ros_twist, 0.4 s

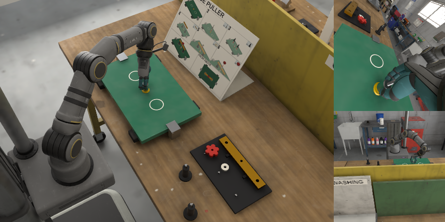R 451 169 80, 0 0 -100, -67 -74 0, 21, tips 13 22 105, 18 57 105, 4 56 105. Base. Camera 30 -715 1176, 31 52 -79, 86 -51 0

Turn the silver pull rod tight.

twist: {linear: {x: -0.001, y: 0.004, z: 0.000}, angular: {x: 0.01, y: 0.00, z: 1.93}}
gripper: {position: 0.027}
thumb: {thumb_x: 0.001, thumb_y: -0.010, thumb_z: 0.000}
index: {index_x: 0.000, index_y: 0.008, index_z: 0.000}
middle: {middle_x: 0.000, middle_y: 0.008, middle_z: 0.000}
cmd_vel: {linear: {x: 0.000, y: 0.000}, angular: {z: 0.000}}
